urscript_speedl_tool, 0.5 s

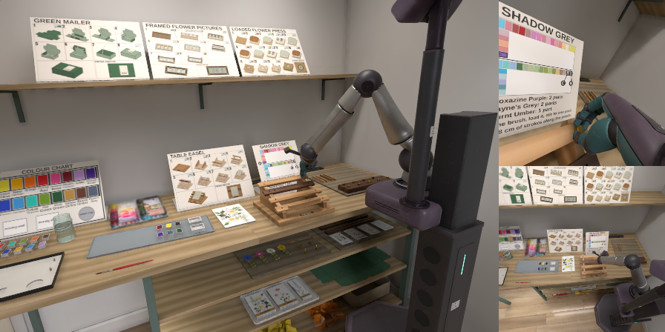R 253 439 1344, -11 93 34, 37 -28 89, 5, tips 15 36 124, 24 55 125, 6 57 125, -10 43 56, -22 42 51. Base. Camera 580, -1 27 96, 100 4 0

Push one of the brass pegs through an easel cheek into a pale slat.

speedl(in_tool([0.000, 0.000, 0.001, 0.00, 0.00, 0.00]), a=5)
rq_move(224)
set_thumb([0.000, -0.029, 0.007])
set_index([0.003, 0.018, 0.004])
set_middle([0.000, 0.021, 0.006])
set_ring([0.000, 0.000, 0.000])
set_little([0.000, 0.000, 0.000])
set_base([0.000, 0.000, 0.000])
